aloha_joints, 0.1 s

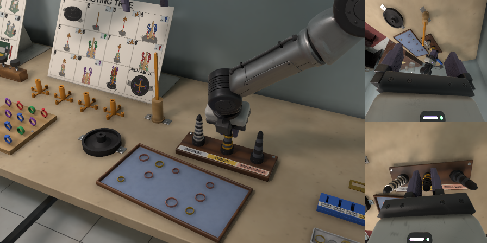R joints -4 49 -83 100 -34 -54 -72, 135 -270 85, 48 -1 -88, -3 -100 0, 23. L joints 23 20 -62 118 46 -102 117, 279 13 319, -20 -18 -96, 67 -74 0, 94. Torso joints 728. Base. Camera -669 -430 670, 77 27 -57, 34 -94 0
[0.401, 0.357, -1.090, 2.060, 0.803, -1.774, 2.040, 1.00, -0.065, 0.859, -1.445, 1.741, -0.587, -0.942, -1.260, 0.24, 0.728, 0.000, 0.000, 0.000]

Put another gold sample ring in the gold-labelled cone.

[0.400, 0.357, -1.090, 2.060, 0.803, -1.774, 2.040, 1.00, -0.082, 0.852, -1.440, 1.727, -0.639, -0.946, -1.228, 0.22, 0.728, 0.000, 0.000, 0.000]
